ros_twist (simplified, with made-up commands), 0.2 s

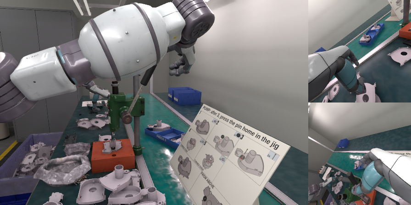R 945 -225 1202, -45 79 -42, 88 31 -36, 84, tips 21 6 153, 30 111 155, 5 111 155. L 751 367 884, 5 -3 -100, -98 17 -6, 33, tips 24 -22 138, 22 -98 147, 9 -55 93. Base. Camera 724 -904 1231, 26 94 -23, 96 -27 1

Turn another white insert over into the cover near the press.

right_twist: {linear: {x: 0.000, y: 0.000, z: 0.000}, angular: {x: 0.00, y: 0.00, z: 0.00}}
right_gripper: {position: 0.085}
right_thumb: {thumb_x: 0.000, thumb_y: 0.000, thumb_z: 0.000}
right_index: {index_x: 0.000, index_y: 0.000, index_z: 0.000}
right_middle: {middle_x: 0.000, middle_y: 0.000, middle_z: 0.000}
left_twist: {linear: {x: 0.001, y: 0.237, z: -0.029}, angular: {x: 0.05, y: 0.03, z: -0.06}}
left_gripper: {position: 0.029}
left_thumb: {thumb_x: 0.005, thumb_y: -0.015, thumb_z: -0.011}
left_index: {index_x: 0.000, index_y: 0.000, index_z: 0.022}
left_middle: {middle_x: 0.000, middle_y: -0.002, middle_z: -0.007}
cmd_vel: {linear: {x: 0.000, y: 0.000}, angular: {z: 0.00}}
